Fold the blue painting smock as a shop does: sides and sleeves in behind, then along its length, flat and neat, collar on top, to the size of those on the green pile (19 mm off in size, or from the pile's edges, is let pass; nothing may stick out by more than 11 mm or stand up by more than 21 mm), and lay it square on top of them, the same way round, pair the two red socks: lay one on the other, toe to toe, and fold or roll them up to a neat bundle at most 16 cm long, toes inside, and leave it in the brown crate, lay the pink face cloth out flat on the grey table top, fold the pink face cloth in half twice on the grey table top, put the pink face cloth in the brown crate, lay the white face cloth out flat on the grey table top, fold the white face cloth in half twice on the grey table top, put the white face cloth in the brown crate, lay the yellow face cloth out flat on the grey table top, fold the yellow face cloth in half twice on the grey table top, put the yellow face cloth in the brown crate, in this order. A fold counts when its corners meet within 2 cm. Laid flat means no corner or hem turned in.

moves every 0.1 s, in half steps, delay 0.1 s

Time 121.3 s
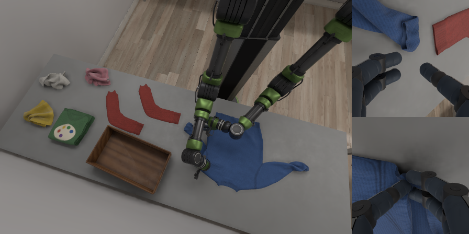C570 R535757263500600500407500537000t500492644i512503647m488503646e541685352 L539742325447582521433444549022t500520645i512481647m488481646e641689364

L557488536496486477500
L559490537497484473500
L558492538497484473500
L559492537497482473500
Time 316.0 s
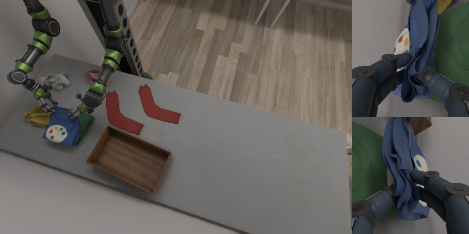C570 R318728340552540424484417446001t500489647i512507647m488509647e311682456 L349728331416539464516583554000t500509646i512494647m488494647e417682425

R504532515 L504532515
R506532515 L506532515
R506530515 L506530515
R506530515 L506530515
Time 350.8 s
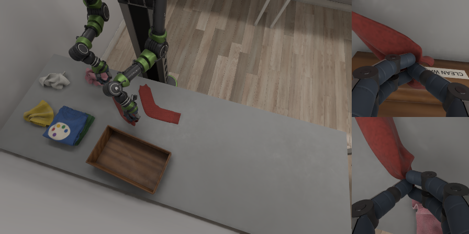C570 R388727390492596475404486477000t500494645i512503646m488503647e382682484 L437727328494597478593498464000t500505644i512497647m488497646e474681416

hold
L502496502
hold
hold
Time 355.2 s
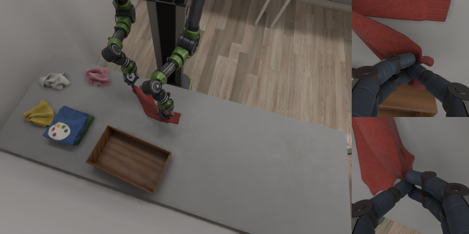C570 R430727387493596474406485468000t500494645i512503646m488503647e424683482 L484727330495598479596499472000t500505644i512497647m488497646e516680420

L498502498502498500500
R500500502500498500500
hold
hold
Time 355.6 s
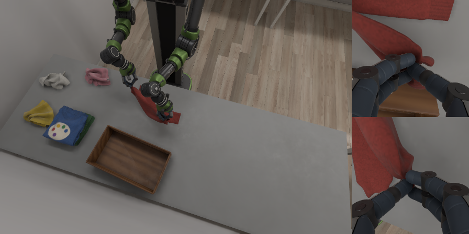C570 R428728386493597475407484467000t500494645i512503646m488503647e424683479 L484728329495598480596500473000t500505644i512497647m488497646e515679418

hold
hold
hold
R500498500
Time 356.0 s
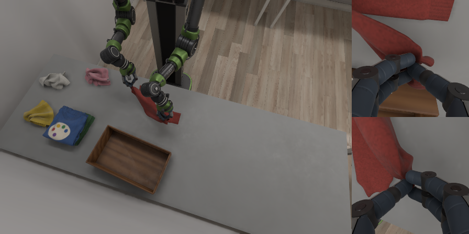C570 R428728386493597475407484467000t500494645i512503646m488503647e424683479 L484728329495598480596500473000t500505644i512497647m488497646e515679418

hold
hold
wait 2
R500506500 L500504500
R498512500502500500500 L498510500
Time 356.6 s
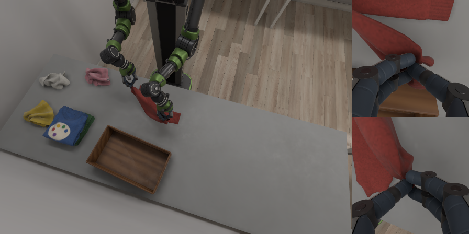C570 R428728386493597475407484467000t500494645i512503646m488503646e424683479 L484728329495598480596500473000t500505644i512497647m488497646e515679418

R498516498 L496514497
R498516498 L498516498
R505516505502500498500 L505518505
R514518515 L516518515
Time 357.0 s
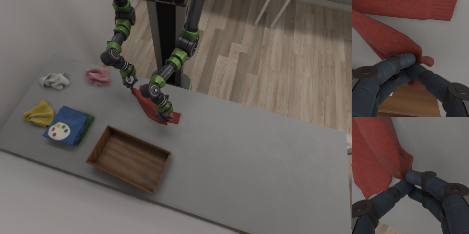C570 R428731385493597476407485467000t500494645i512503646m488503646e424683478 L483731329495598480596500473000t500505644i512497647m488497646e515679418

R521518520502500498500 L521518522502500500500
R523518522502500498500 L523518522
R521520522504500499500 L521520520504500499500
R517520517506500499500 L519522518504500499500
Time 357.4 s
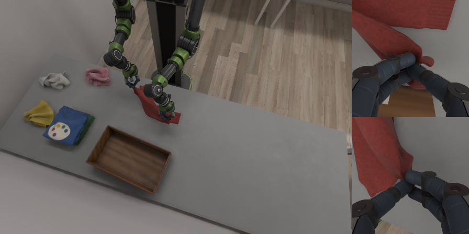C570 R431734388494597478407486466000t500494645i512503646m488503646e424683480 L486734332495598481596500473000t500505644i512497647m488497646e517680421

R516522515506500499500 L516520515506500499500
R516522515507500497500 L515522517506500499500
R517520517507500497500 L515522517505500497500
R517520517507500497500 L517522519505500497500
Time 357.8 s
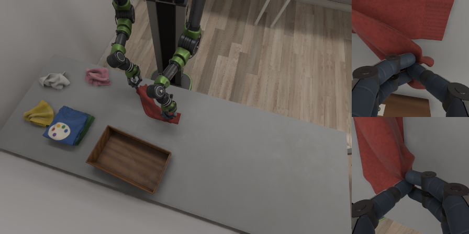C570 R434738391495598482407489466000t500494645i512503646m488503646e423683481 L489738335495599485596501473000t500505644i512497647m488497646e518680422

R515522517507500497500 L517522517505500497500
R515526517507500497500 L516524515506500499500
R516528515509500497500 L514526513506500499500
R516528515509500497500 L514528515506500499500
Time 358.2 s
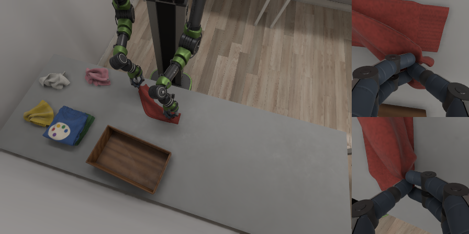C570 R437743394496599486406492466000t500494645i512503646m488503646e423683482 L492743338497599488596500473000t500505644i512497647m488497646e519681424

R514526515509500497500 L516528515507500497500
R514526515509500497500 L516526515507500497500
R512526512509500497500 L514524515509500497500
R512524510507500497500 L512524512509500497500
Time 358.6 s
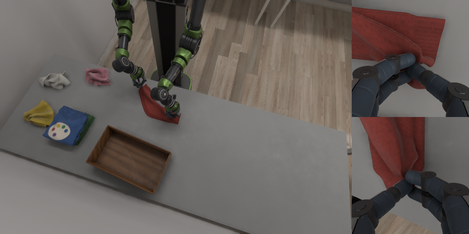C570 R439748396498600492406495465000t500494645i512503646m488503646e423683481 L495748340498600493596500473000t500505644i512497647m488497646e520681424

R510524510507500497500 L510524510
R510524510509500497500 L508524510506500499500
R508524512509500497500 L508524510506500499500
R508524510509500497500 L508522510507500497500
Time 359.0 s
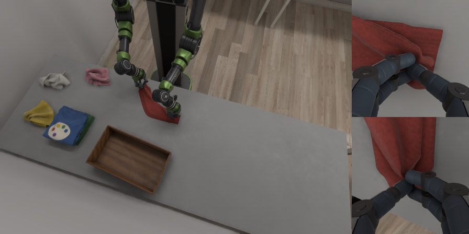C570 R441753398499600497406498465000t500494645i512503646m488503646e423683479 L496753342499600497596500474000t500505644i512497647m488496646e520681423

R507520509 L509520508504500499500
R507518507 L507516507
R505516505 L505516507
R505516505 L505514507
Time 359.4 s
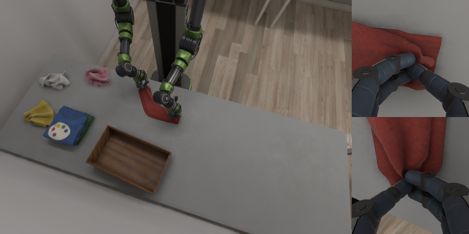C570 R442756399500600500406500465000t500494645i512503646m488503646e423683478 L498756343500600500596500474000t500505644i512497647m488496646e520681422

L503510505
L502504502
hold
hold
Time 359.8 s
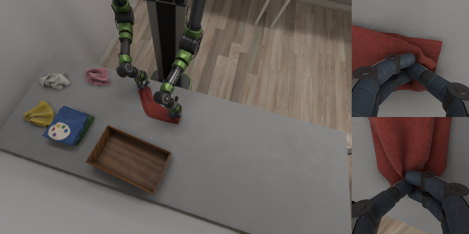C570 R443758400500600500406500465000t500494645i512503646m488503646e422683478 L498758343500600500596500474000t500505644i512497647m488496646e520681423

hold
hold
hold
R500500500
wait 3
R496484499498500502500 L496484497498500500500
R491468494493500503500 L493468495496500501500
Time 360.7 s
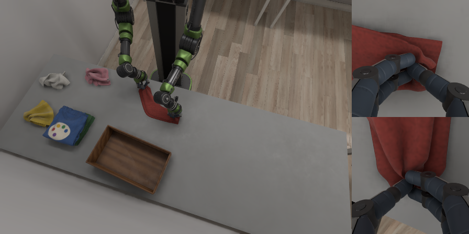C570 R442758399500600500406500465000t500494645i512503646m488503646e422683478 L498758343500600500596500474000t500505644i512497647m488496646e520681423

R489456492491500503500 L489456492491500503500
R487454492489500502500 L488454490491500503500
R486456489489500502500 L486454487491500503500
R482456485489500504500 L482456485491500503500
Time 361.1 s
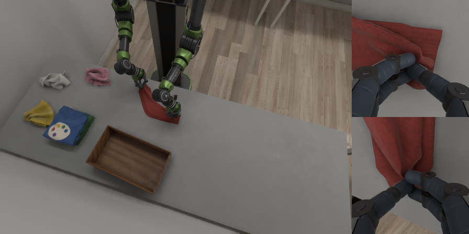C570 R440751398499600494406497465000t500494645i512503646m488503646e423683480 L496751341499600495596500474000t500505644i512497647m488496646e520681424

R481456482489500504500 L481456482491500503500
R479456480489500504500 L479456480491500503500
R479456482489500504500 L479456480491500503500
R479456482489500504500 L479456480491500503500
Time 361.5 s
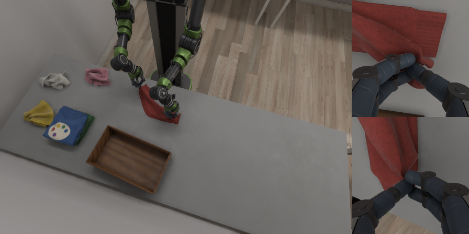C570 R437743394497599487406492466000t500494645i512503646m488503646e423683481 L492743338497599490596500474000t500505644i512497647m488496646e519681423

R479458482491500503500 L479458482491500503500
R479460482491500503500 L479460482491500503500
R479462480491500503500 L479462482491500503500
R479462480491500505500 L479462480493500503500
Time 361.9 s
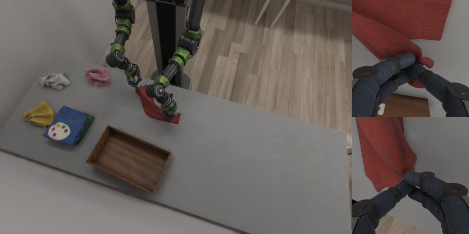C570 R433736390495598482407489466000t500495645i512499645m488503647e423683481 L489736334496599485596500474000t500505644i512497647m488496646e518680422

R479464480491500505500 L479462480493500503500
R479464482491500503500i500486491 L479464482493500503500
R482476485 L482476485
R486488487498500502500 L486486487
